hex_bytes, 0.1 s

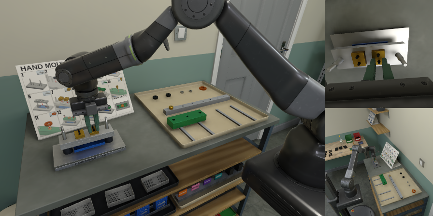R -233 400 573, 0 100 1, 88 0 47, 14. Base. Camera 499, 1 48 88, 100 -3 0

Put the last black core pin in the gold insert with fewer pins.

7FB80B774800800800DE4800800800
